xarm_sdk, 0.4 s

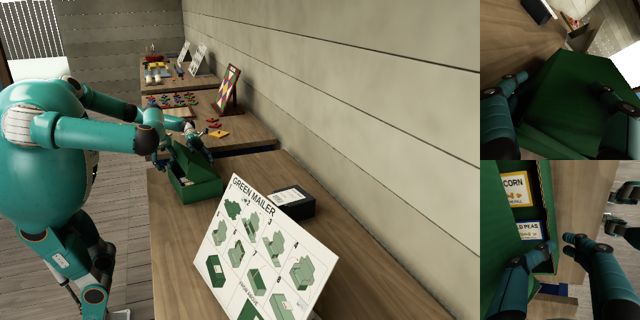R 396 36 876, 9 2 -100, -98 -17 -9, 9, tips 0 -14 146, 12 12 147, -12 12 147. L 548 88 880, 16 -95 -28, -64 -32 70, 98, tips 0 58 145, 12 -57 147, -12 -58 146. Base. Camera 450 -1298 1500, 17 89 -42, 98 -20 -3
right.set_servo_cartesian([396.5, 36.0, 876.1, -174.6, 0.1, -80.0])
right.set_gripper_position(59)
right.move_thumb(0.0, -13.9, 145.6)
right.move_index(11.5, 12.0, 146.9)
right.move_middle(-11.5, 11.9, 146.9)
left.set_servo_cartesian([548.0, 87.7, 879.8, 112.0, -41.3, -5.3])
left.set_gripper_position(663)
left.move_thumb(0.0, 58.0, 145.4)
left.move_index(11.5, -56.9, 147.1)
left.move_middle(-11.5, -57.8, 146.3)
base.move(0.0, 0.0, 0.0)

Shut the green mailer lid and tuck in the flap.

right.set_servo_cartesian([389.0, 35.2, 872.3, -184.9, 0.2, -80.0])
right.set_gripper_position(63)
right.move_thumb(0.0, -15.3, 146.4)
right.move_index(11.5, 12.7, 147.0)
right.move_middle(-11.5, 12.2, 146.9)
left.set_servo_cartesian([541.8, 85.7, 872.7, 114.8, -48.0, -9.4])
left.set_gripper_position(545)
left.move_thumb(0.0, 52.5, 145.9)
left.move_index(11.5, -54.5, 147.2)
left.move_middle(-11.5, -52.5, 147.1)
base.move(0.0, -0.1, 0.0)
